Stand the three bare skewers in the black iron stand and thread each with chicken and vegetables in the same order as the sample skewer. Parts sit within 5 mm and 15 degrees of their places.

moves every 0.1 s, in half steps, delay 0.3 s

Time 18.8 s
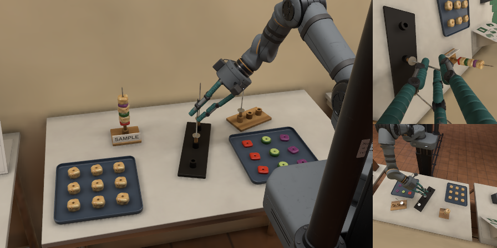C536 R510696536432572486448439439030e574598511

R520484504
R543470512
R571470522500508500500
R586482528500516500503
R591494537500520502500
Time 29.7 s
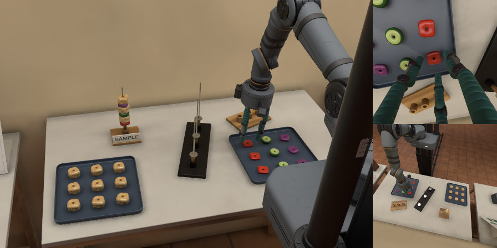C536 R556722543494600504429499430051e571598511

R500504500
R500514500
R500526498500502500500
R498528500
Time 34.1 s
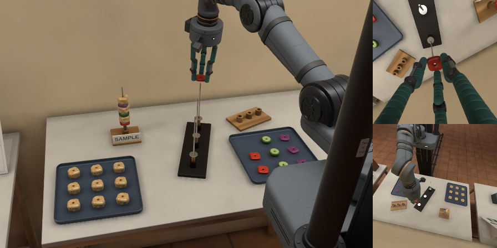C536 R514677563494599511408499460034e546598504

R500544500
R500558500
R500578500
R500594500
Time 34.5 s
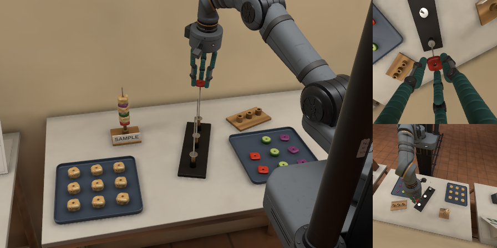C536 R514681562494599511408499460034e547597503

R500602502
R500598502
R500576500
R500548500
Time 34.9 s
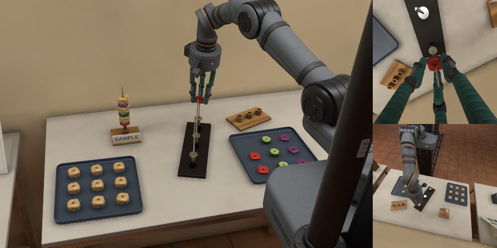C536 R514699561495599510408499460034e545604506

R500524500
R500512502500500500513
hold
hold
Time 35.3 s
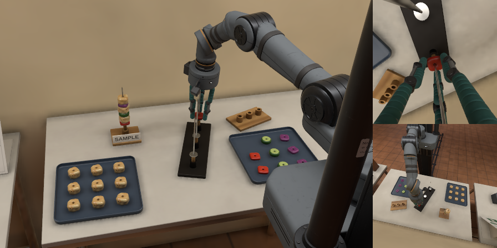C536 R514713561494599511408499460034e544613508

hold
hold
hold
R500470500
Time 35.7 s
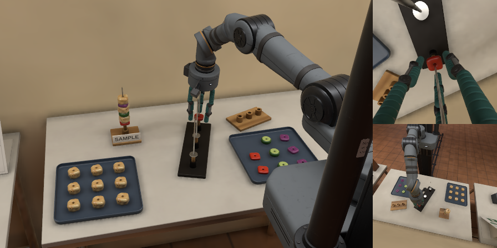C536 R514714562495599511408499460047e544615508

R500436500
R500408500
R500398498
R500392498
R499394496
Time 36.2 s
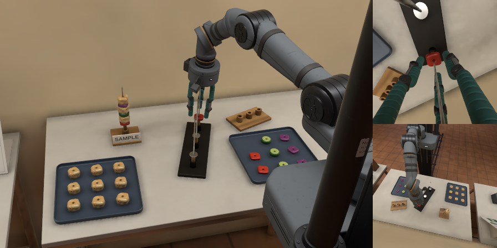C536 R514708562494599511408499460047e545610507

R487410483
R474434467498498500500
R454468442
R439494425500498498500
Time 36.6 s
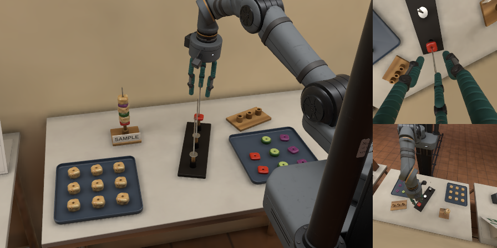C536 R514685561494599511408499460047e546598504

R432514416500498498500
R432522416
R436528417498498500500
R436530417498496500500
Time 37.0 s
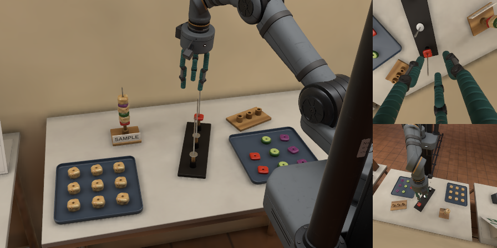C536 R507677553494599511409499460047e542589496

R436534419
R434536418500498500503
R436536419500496500500
R438536419
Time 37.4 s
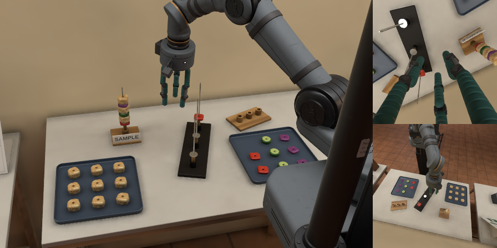C536 R491683533494599511409499458047e533586487

R438536419500498502500
R436538421500498502500
R436538421500496500500
R436538421
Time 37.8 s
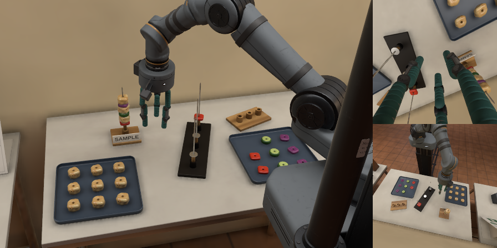C536 R478689518495599511410500456050e522588478

R436536419
R436536419500498502500
R436538421500496502500
R437542423
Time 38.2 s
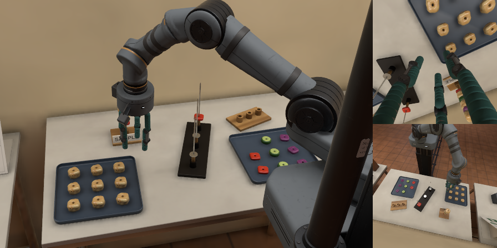C536 R463699498494599510411500454050e511594469

R441548426
R444554430500498502500
R459554449
R475550471
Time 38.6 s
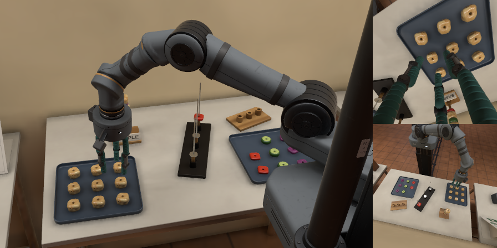C536 R451706483494599510412500453050e500602458

R490530490
R496510497
hold
hold
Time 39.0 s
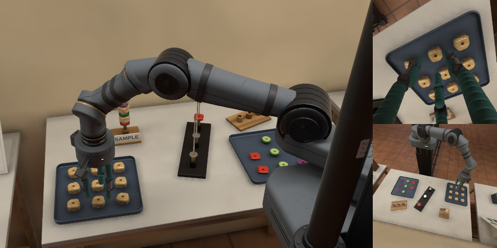C536 R440718470494599510412500452050e493614450

R500516500
R498530498
R498534500
R498530502
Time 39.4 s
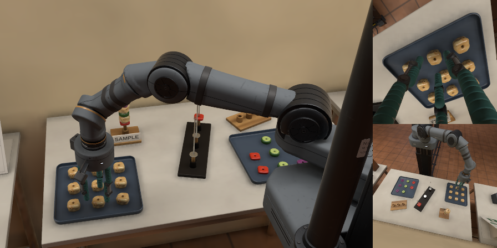C536 R439720469493599510412499452050e492615450

R500522502
R500512500500502500478
R498504502
R498502500502498500500
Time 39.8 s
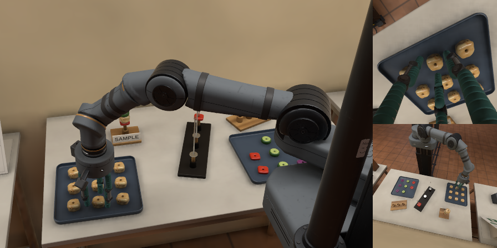C536 R439726470493599510412499452050e492620450

hold
hold
hold
R502474498500500500491
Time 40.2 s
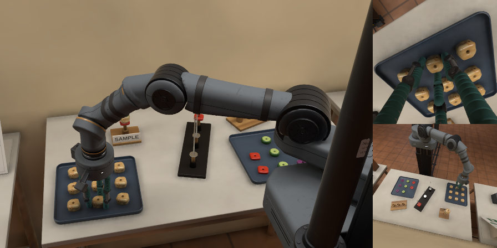C536 R439728470493599510412499452037e491622450

R506448499
R518430514
R535430533
R547440556498502498500e541444542
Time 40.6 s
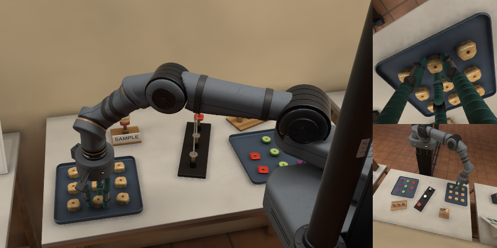C536 R439727469493599510412499452035e492620450

R557454574
R562460583498502500500
R562460581498504500500
R563460579
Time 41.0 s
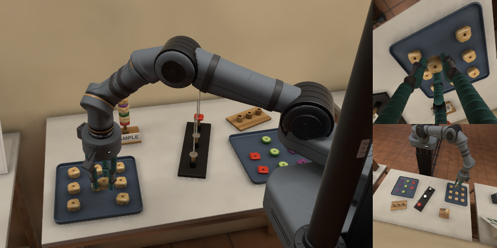C536 R444713474492599511412499452035e498606454

R562462581
R562462583500502498500
R562462583500504498500
R562462581
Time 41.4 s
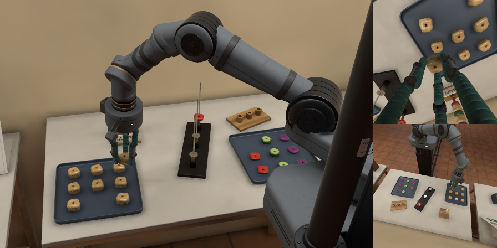C536 R458703493493599510411498454035e508597466

R560462580500502500500
R560460580500502500500
R562460581500504500500
R560462580
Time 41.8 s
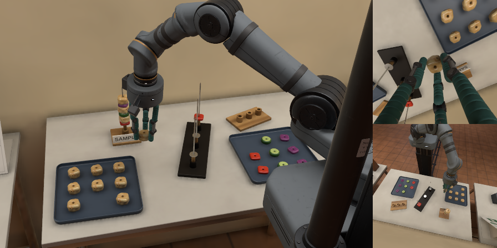C536 R470696508494599511411499455035e519591476

R560462582500502498500
R562464583500502498500
R562466581500504500500
R562468583
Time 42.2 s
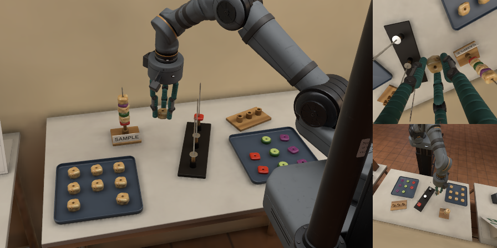C536 R485686528493599511410498457035e530588485

R562470583500502500500
R563474585
R562480583
R552488571502502500500
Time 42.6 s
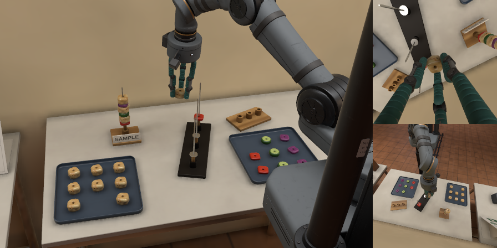C536 R499679545494599510409499459035e539589494

R539494554
R521498528
hold
hold
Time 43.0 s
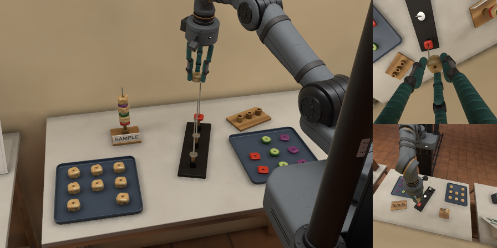C536 R511674560494599510409498459035e545598503

R498498500
hold
hold
R500504490
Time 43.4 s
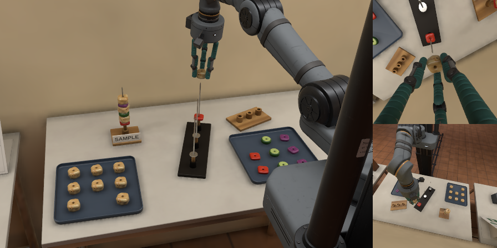C536 R514674566494599511408499460035e546601505

R498510479
R498512479
R499512486
R501518492
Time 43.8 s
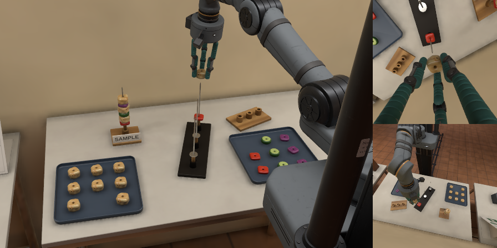C536 R514674565494599511408499460035e547600505

R502526498
R500540500
R498556500
R498574500500500500500
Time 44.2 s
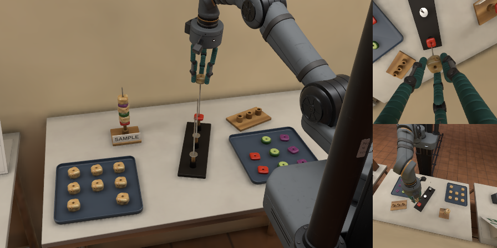C536 R514677562494599511408499460035e547595503

R498586500500500500504
R500594500
R500592502
R500570500
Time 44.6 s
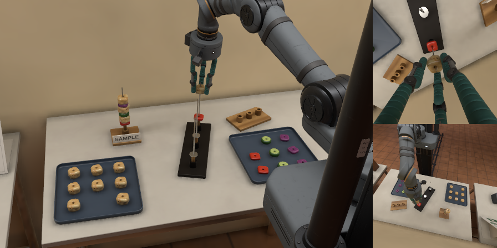C536 R514689562494599511408499460035e546600505

R500544500
R500522500
R500512500500500500512
hold
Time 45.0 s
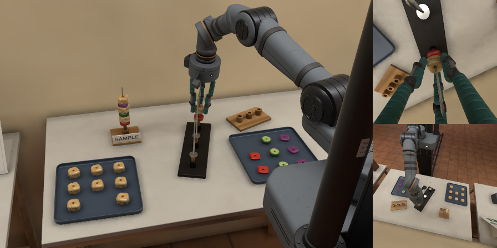C536 R514708562495599510408499460035e545610507

hold
hold
hold
hold
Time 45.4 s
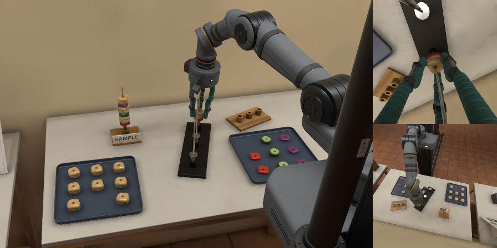C536 R514711562494599511408499460040e544612508

R500468500
R500432500
R500404500
R502394498
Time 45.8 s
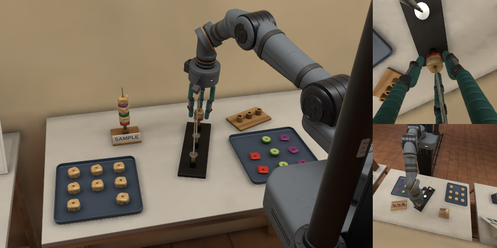C536 R514711561494599510408499460047e544612508

R513390498
R528398493
R553428488
R575464481
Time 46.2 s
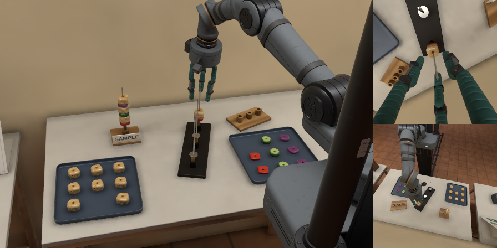C536 R514690562494599511408499460047e546601505

R592504479
R598534476498500500503
R596556475
R592566477
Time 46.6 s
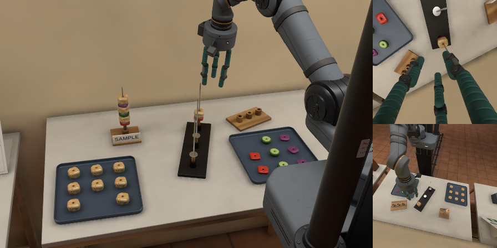C536 R527677559494599511408499460047e554587501

R586570477
R583572479
R581576481
R579580480
